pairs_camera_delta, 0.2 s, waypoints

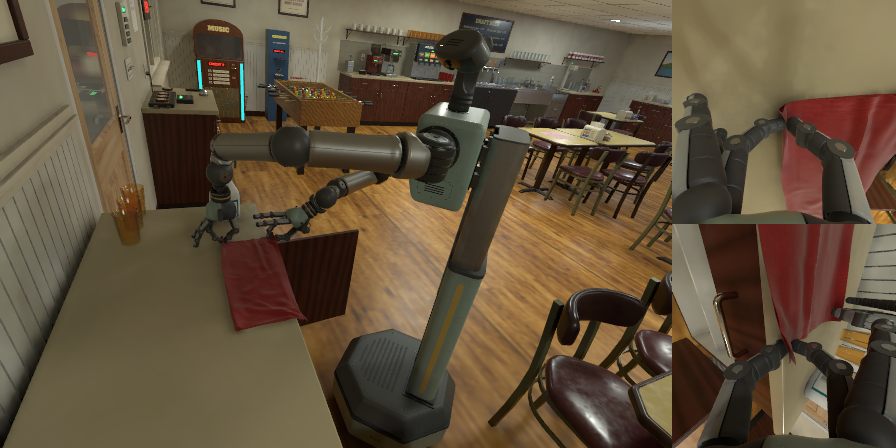R -222 48 1186, -80 60 3, -46 -59 -67, 0, tips 0 -3 144, 23 96 135, 0 15 146, -23 96 134. L -373 50 1111, -13 86 49, 97 0 26, 0, tips 0 11 143, 23 -89 140, 0 -5 144, -23 -77 145. Camera 1562, 11 -86 -49

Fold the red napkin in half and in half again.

R: position x=+1 y=-6 z=-3 rotation rx=+2.8 ry=-3.4 rz=+1.5 thumb thumb_x=+0 thumb_y=+4 thumb_z=-2 index index_x=+0 index_y=+0 index_z=+0 middle middle_x=+0 middle_y=-8 middle_z=-2 ring ring_x=+0 ring_y=+0 ring_z=+0 | L: position x=+1 y=-7 z=-2 rotation rx=+0.2 ry=+1.0 rz=-0.2 grip=+1 thumb thumb_x=+0 thumb_y=-23 thumb_z=-13 index index_x=+0 index_y=+0 index_z=+0 middle middle_x=+0 middle_y=+33 middle_z=-24 ring ring_x=+0 ring_y=+0 ring_z=+0
